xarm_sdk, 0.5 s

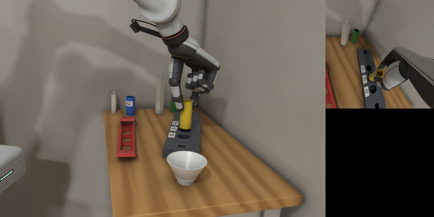R 577 357 107, -1 0 -100, 65 76 -1, 13, tips 21 42 176, 22 90 177, 9 63 89, -14 60 80, -31 60 72. Camera 597 -385 313, -11 95 -29, 99 13 4
arm.set_servo_cartesian([576.6, 356.8, 107.0, -179.7, -0.1, 139.1])
arm.set_gripper_position(83)
arm.move_thumb(21.5, 42.0, 176.0)
arm.move_index(22.1, 89.9, 177.3)
arm.move_middle(9.0, 63.2, 89.0)
arm.move_ring(-14.4, 60.3, 79.8)
arm.move_little(-31.3, 59.5, 72.2)

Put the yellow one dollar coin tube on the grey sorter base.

arm.set_servo_cartesian([576.4, 357.5, 86.8, -179.7, -0.1, 139.2])
arm.set_gripper_position(0)
arm.move_thumb(22.5, 54.6, 173.0)
arm.move_index(23.7, 77.9, 174.1)
arm.move_middle(9.0, 63.3, 89.0)
arm.move_ring(-14.7, 60.7, 79.6)
arm.move_little(-30.5, 58.9, 72.8)
